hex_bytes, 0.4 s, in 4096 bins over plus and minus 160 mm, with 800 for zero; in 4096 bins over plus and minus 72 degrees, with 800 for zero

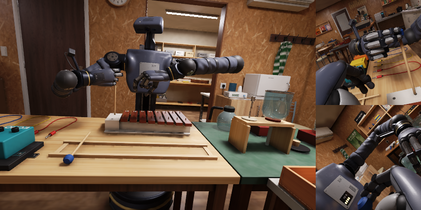R -208 20 756, 17 1 99, 97 -17 -17, 22, tips 15 28 125, 24 64 126, 6 64 125, -10 42 60, -21 40 54. L -66 86 680, -50 85 18, 84 42 33, 37, tips 15 -21 124, 24 -73 126, 6 -73 126, -10 -40 66, -22 -39 59. Camera 287, 1 21 98, 100 -7 0

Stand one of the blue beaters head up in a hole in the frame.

7C07FA7FE800800800EF98008008008008008008008008008008008008008008008008008008008008009C0800800800800800800800800800800800800800800800
